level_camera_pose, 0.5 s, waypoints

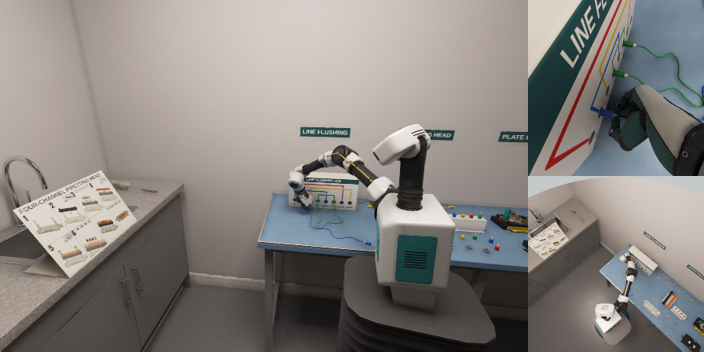R 223 710 1445, -24 80 55, 90 40 -18, 0, tips 17 38 106, 20 54 108, 7 45 63, -10 43 56, -22 42 51. Base. Camera 746, 0 34 94, 100 0 0
R556678611476580555590540482000t500500500i500500500m500500500r500500500l500500500 B500500500

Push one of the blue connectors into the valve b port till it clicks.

R555677610476580555590540483000t501504498i500496498r500499501l501499501
